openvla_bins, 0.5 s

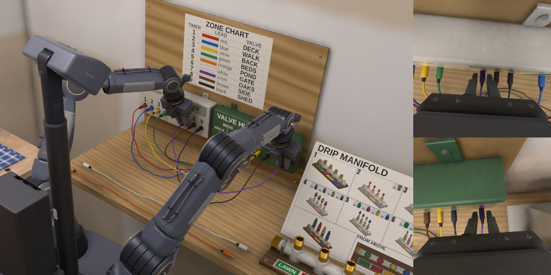R 249 84 1627, 17 60 78, 82 35 -45, 20. L -85 -57 1813, 18 60 78, 82 35 -45, 21. Base. Camera 1026, 7 -85 -52

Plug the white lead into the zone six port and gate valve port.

117 127 106 126 156 146 46 107 124 109 130 99 111 48 128 128 128
